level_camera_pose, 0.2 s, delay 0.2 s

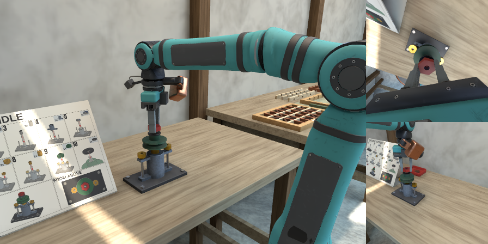R -92 307 905, 1 100 -1, 17 0 98, 35. Base. Camera 489, 0 31 95, 100 0 0
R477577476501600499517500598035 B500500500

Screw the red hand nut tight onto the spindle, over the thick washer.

R477577476501600499519501598052
